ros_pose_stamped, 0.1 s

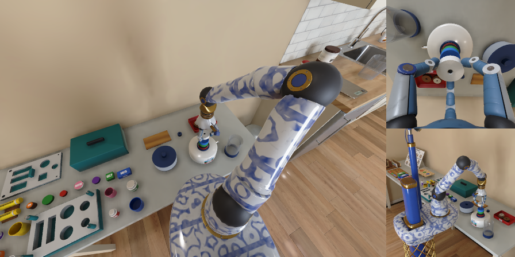R 420 -55 200, 0 1 -100, 33 95 1, 50, tips 0 -33 146, 27 16 146, -30 17 146. Base. Head -17 53. Camera 11 130 831, 58 -17 -80, -29 -96 0
pose: {position: {x: 0.4197, y: -0.0549, z: 0.2004}, orientation: {x: 0.166, y: 0.986, z: 0.005, w: 0.000}}
gripper: {position: 0.0502}
thumb: {thumb_x: 0.0000, thumb_y: -0.0330, thumb_z: 0.1464}
index: {index_x: 0.0274, index_y: 0.0160, index_z: 0.1461}
middle: {middle_x: -0.0301, middle_y: 0.0169, middle_z: 0.1463}
base: {forward: 0.0000, left: 0.0000, turn_left: 0.000}
head: {pan: -0.292, tilt: 0.920}

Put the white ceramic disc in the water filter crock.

pose: {position: {x: 0.4197, y: -0.0549, z: 0.1965}, orientation: {x: 0.165, y: 0.986, z: 0.004, w: 0.000}}
gripper: {position: 0.0355}
thumb: {thumb_x: 0.0000, thumb_y: -0.0214, thumb_z: 0.1429}
index: {index_x: 0.0146, index_y: 0.0087, index_z: 0.1410}
middle: {middle_x: -0.0152, middle_y: 0.0088, middle_z: 0.1415}
base: {forward: -0.0001, left: 0.0001, turn_left: 0.000}
